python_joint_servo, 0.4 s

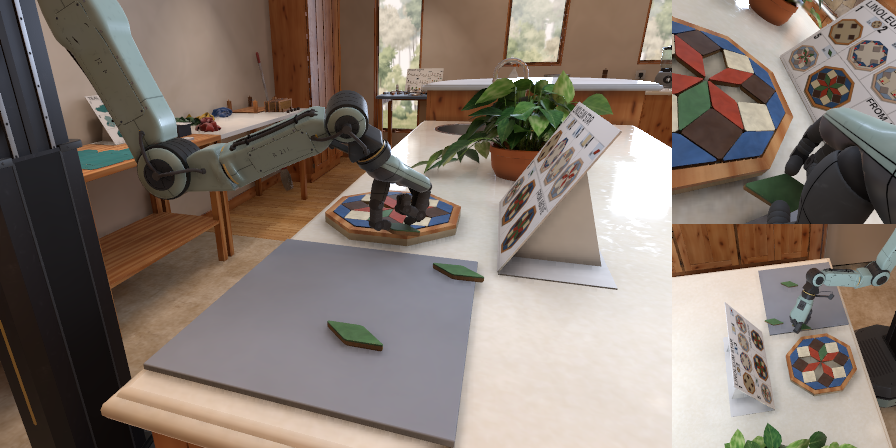R joints -2 16 97 20 -81 -32, 641 106 968, 0 -1 -100, 80 60 -1, 19, tips 22 30 129, 23 82 130, 8 54 76, -13 51 68. Torso joints 772. Base. Camera 692 -722 1297, -20 91 -36, 98 20 -3
arm.servo_j([-0.041, 0.273, 1.685, 0.343, -1.420, -0.565])
arm.gripper.move(0.019)
arm.move_thumb(0.022, 0.030, 0.129)
arm.move_index(0.023, 0.082, 0.130)
arm.move_middle(0.008, 0.054, 0.076)
arm.move_ring(-0.013, 0.051, 0.068)
torso.move(0.772)
base.move(0.000, 0.000, 0.000)

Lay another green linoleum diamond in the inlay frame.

arm.servo_j([-0.230, 0.325, 1.605, 0.248, -1.338, -0.402])
arm.gripper.move(0.004)
arm.move_thumb(0.022, 0.034, 0.127)
arm.move_index(0.023, 0.076, 0.129)
arm.move_middle(0.008, 0.054, 0.075)
arm.move_ring(-0.013, 0.050, 0.068)
